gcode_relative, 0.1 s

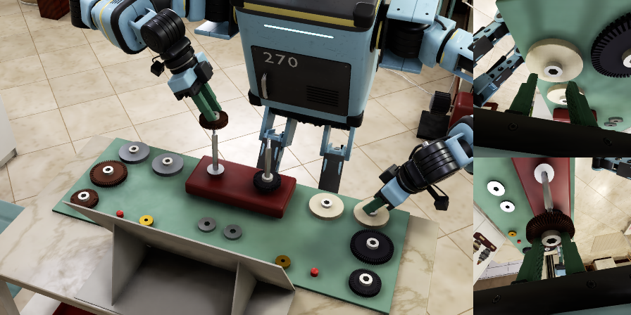R 410 -115 1097, -3 50 -87, -100 -5 1, 25. L 375 268 915, -16 -48 -86, 94 -34 2, 40. Camera 1331 299 1819, -71 -28 -65, -36 93 0

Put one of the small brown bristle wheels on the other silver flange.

T1 G91 G1 X-1.7 Y0.0 Z-4.5 A0.0 B0.0 C0.0 S0.0
T2 G91 G1 X-0.5 Y-0.1 Z-1.5
